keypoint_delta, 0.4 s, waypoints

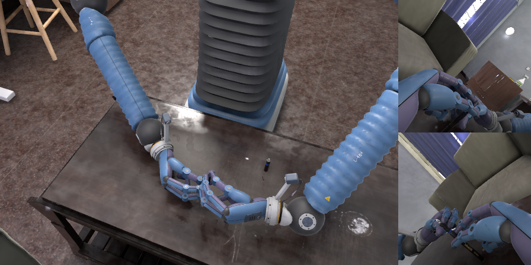R 19 730 434, 92 4 -39, -39 0 -92, 7, tips 15 31 144, 24 53 143, 6 53 142, -9 36 57. L 27 690 425, -66 4 75, 75 -1 66, 7, tips 15 -26 145, 24 -48 142, 7 -49 142, -9 -35 58. Camera 807, 0 77 64, 100 0 0

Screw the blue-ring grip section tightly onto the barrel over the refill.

R500501502496499490501499504t501511499i498494497m500495497r500500500 L475500483546500525551500542t500492500i499504498m500505498r500500500
